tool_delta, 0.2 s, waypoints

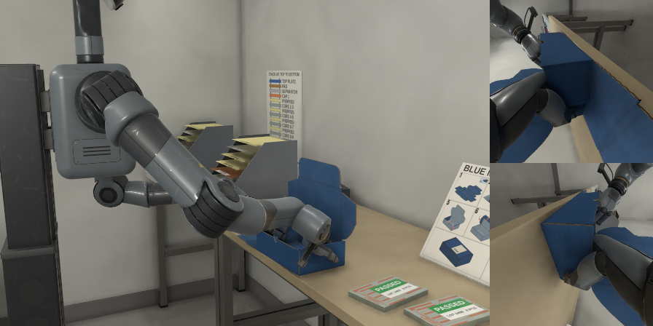R 225 512 1358, 66 66 35, -47 -1 88, 13, tips 17 32 123, 25 62 124, 6 62 124, -14 60 121. L 118 511 1555, 73 58 35, -44 1 90, 0, tips 15 -36 122, 24 -49 123, 6 -45 64, -14 -43 56. Base. Camera 1344, 0 18 98, 100 2 0

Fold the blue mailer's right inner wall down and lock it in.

R503499505500500500495t500503500i500497500m500496500r501494500 L504500506501514500500t504483494i499516492m500500500r500500500 B500500500
